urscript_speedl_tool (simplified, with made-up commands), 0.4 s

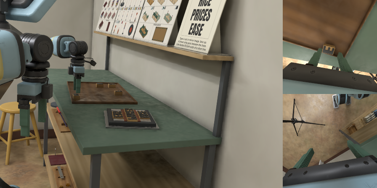R -267 292 828, 0 100 0, 5 0 100, 110. L -296 352 1575, 0 100 1, 37 1 -93, 52. Base. Camera 410, 2 22 98, 100 -8 0

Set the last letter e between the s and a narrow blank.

right: speedl(in_tool([0.000, 0.000, 0.000, 0.00, 0.00, 0.00]), a=5)
right: rq_move(0)
left: speedl(in_tool([-0.003, -0.011, 0.009, -0.01, 0.01, 0.04]), a=5)
left: rq_move(135)
set_base([0.000, 0.000, 0.000])
